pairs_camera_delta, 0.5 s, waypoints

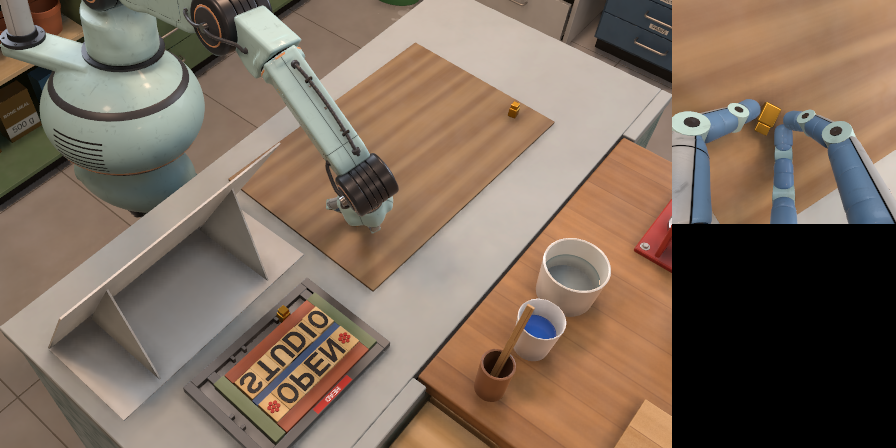R 52 -25 1387, 2 14 99, 100 7 -3, 18, tips 0 -34 147, 7 4 147, -8 4 147. Base. Camera 1116, 1 -62 -79

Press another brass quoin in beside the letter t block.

position x=+0 y=+7 z=+10 rotation rx=-0.1 ry=+0.1 rz=+0.0 grip=-5 thumb thumb_x=+0 thumb_y=+10 thumb_z=+0 index index_x=-1 index_y=+0 index_z=+0 middle middle_x=+1 middle_y=+0 middle_z=+0 | base forward=+0 left=+0 turn_left=+0.0
